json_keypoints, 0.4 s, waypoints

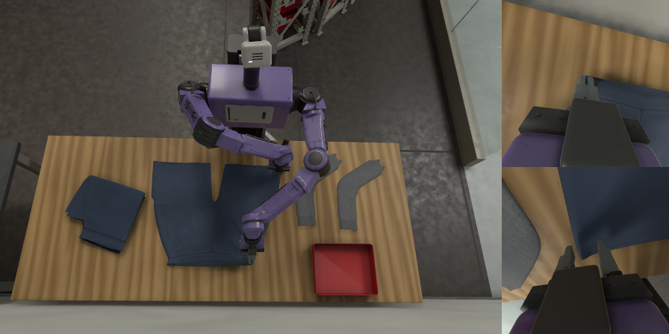R 303 140 842, 0 0 -100, -8 -100 0, 46. L 706 32 866, 59 2 -81, 5 -100 0, 3. Base. Camera 788 -20 2274, -33 3 -94, -3 100 4
{"right": {"points": [303.1, 140.2, 961.8, 305.4, 173.1, 841.9, 300.2, 107.6, 841.8]}, "left": {"points": [635.5, 29.3, 962.7, 706.3, 20.6, 865.6, 705.3, 43.7, 865.5]}, "base": [0.0, 0.0, 0.000]}

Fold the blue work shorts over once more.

{"right": {"points": [300.9, 145.8, 944.2, 303.3, 178.9, 824.3, 298.2, 113.4, 824.1]}, "left": {"points": [635.5, 29.1, 962.7, 706.3, 22.0, 865.6, 705.4, 42.0, 865.6]}}
